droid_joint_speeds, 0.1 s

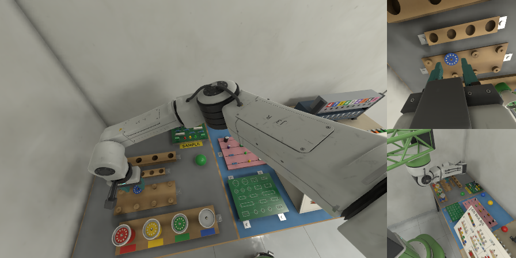R joints 13 75 -108 76 -100 70 -89, 779 247 52, -1 0 -100, -41 -91 0, 47. Torso joints 540. Base. Camera 506 153 616, 53 -35 -77, -55 -83 0

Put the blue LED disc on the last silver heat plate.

[0.00, 0.00, 0.00, 0.00, 0.00, 0.00, 0.00, 0.50, 0.000, 0.000, 0.000, 0.00]
